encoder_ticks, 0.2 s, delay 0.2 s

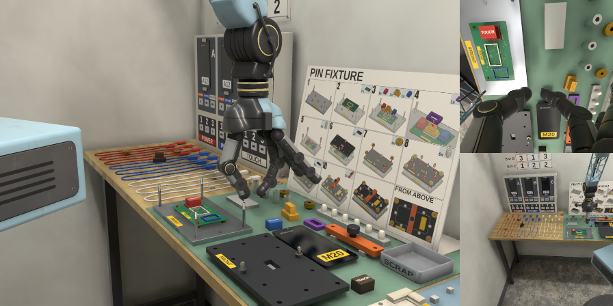R joints -3 37 -12 119 11 27 18, 611 -82 77, -3 -4 -100, 81 -58 -1, 14, tips 0 -20 176, 30 124 157, 0 17 178, -30 123 158. Torso joints 516. Base. Camera -135 -482 350, 83 50 -23, 52 -85 0
2015,2465,1907,3398,2176,2359,2255,14,0,-20,176,30,124,157,0,17,178,-30,123,158,516,0,0,2048

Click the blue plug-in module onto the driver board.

2069,2479,1895,3387,2256,2354,2145,14,0,-20,176,30,124,157,0,17,178,-30,125,157,515,0,0,2048
